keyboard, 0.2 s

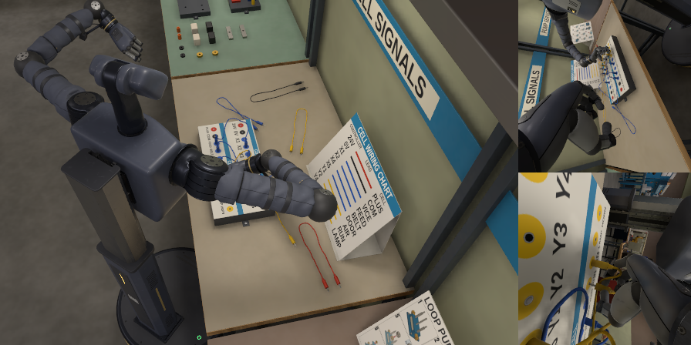R -128 1310 998, -60 58 55, -68 0 -73, 0, tips 17 36 106, 21 57 109, 7 45 62, -10 43 56, -22 42 51. L -446 1095 1405, 52 82 23, -45 3 89, 13, tips 18 -28 107, 17 -67 108, 6 -43 75, -10 -40 66, -22 -39 60. Base. Camera 1385, 1 79 61, 100 -1 0

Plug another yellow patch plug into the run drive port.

R> d3 f1 s4 thumb 1 3 -3 index 1 -4 -3
